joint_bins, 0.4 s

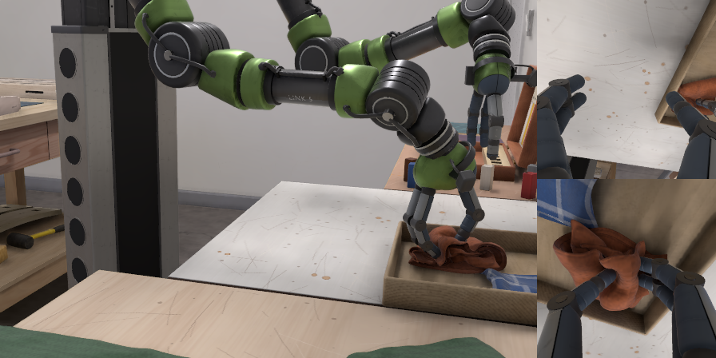R joints -14 33 56 32 -57 131, 695 -14 857, 4 6 -100, -60 -80 -7, 23, tips 0 -21 146, 12 19 147, -12 20 146. L joints 4 27 87 34 -90 128, 654 205 972, 0 0 -100, 57 -82 0, 97, tips 0 57 146, 12 -57 147, -12 -57 147. Torso joints 673. Base. Camera 1081 -847 1160, -64 73 -23, 75 66 1

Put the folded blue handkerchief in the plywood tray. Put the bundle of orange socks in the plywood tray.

130 125 133 128 125 128 2 128 131 129 128 124 128 128 124 129 128 128 128 128 128 128 197 128 128 128 128 128 128 128 128 128 128 128 128 128
